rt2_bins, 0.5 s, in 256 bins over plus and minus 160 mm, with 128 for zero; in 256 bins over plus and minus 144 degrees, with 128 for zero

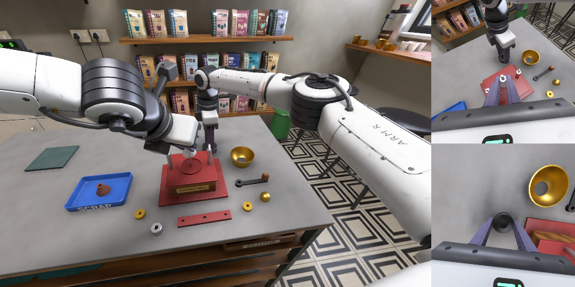R 628 -181 21, 0 0 -100, -98 19 0, 58. L 495 -77 155, 51 -35 -79, -57 -82 0, 17. Base. Camera 151 -30 435, 73 -27 -63, -35 -94 0

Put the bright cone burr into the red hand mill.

0 128 128 128 128 128 128 160 128 128 90 128 128 128 255 128 128 128
